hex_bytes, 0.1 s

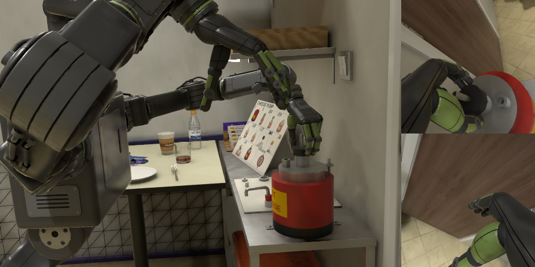R 62 76 624, 0 100 0, 100 0 -6, 96, tips 15 -12 123, 21 106 124, 4 106 125, -13 107 122, -28 104 102. L 264 271 1078, 0 100 0, -40 0 92, 56, tips 15 -11 124, 24 -82 125, 6 -82 126, -10 -42 57, -22 -41 52. Base. Camera 501, -1 19 98, 100 6 0

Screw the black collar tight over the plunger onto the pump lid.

8047FF7FF8008008000008008008008008008008008008008008008008008008007FE80880080480D5D26178008008008008008008008008008017FD812800800800800800800
